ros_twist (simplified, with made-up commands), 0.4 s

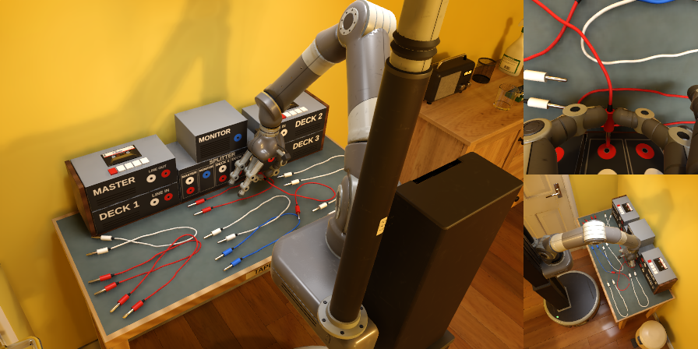R 570 -107 49, 0 5 -100, -1 100 5, 6, tips 0 -17 158, 30 104 172, 0 13 161, -30 104 172. Camera -363 570 996, 63 -45 -63, -55 -83 4

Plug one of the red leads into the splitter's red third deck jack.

twist: {linear: {x: 0.013, y: 0.000, z: -0.001}, angular: {x: 0.00, y: 0.02, z: 0.00}}
gripper: {position: 0.000}
thumb: {thumb_x: 0.000, thumb_y: 0.005, thumb_z: -0.005}
index: {index_x: 0.000, index_y: -0.008, index_z: 0.003}
middle: {middle_x: 0.000, middle_y: -0.008, middle_z: -0.007}
ring: {ring_x: 0.000, ring_y: -0.008, ring_z: 0.003}
